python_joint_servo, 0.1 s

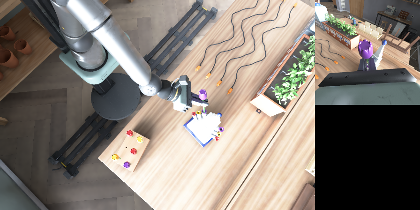R joints 0 15 -1 122 -57 -33 22, 624 99 314, 79 45 -42, 58 -78 26, 5. Torso joints 540. Base. Camera 632 -172 1038, -18 20 -96, 77 64 -1
arm.servo_j([-0.008, 0.267, -0.010, 2.131, -0.987, -0.571, 0.386])
arm.gripper.move(0.005)
torso.move(0.540)
base.move(0.000, 0.000, 0.000)

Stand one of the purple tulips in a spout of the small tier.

arm.servo_j([-0.011, 0.298, -0.016, 2.128, -0.954, -0.589, 0.345])
arm.gripper.move(0.000)
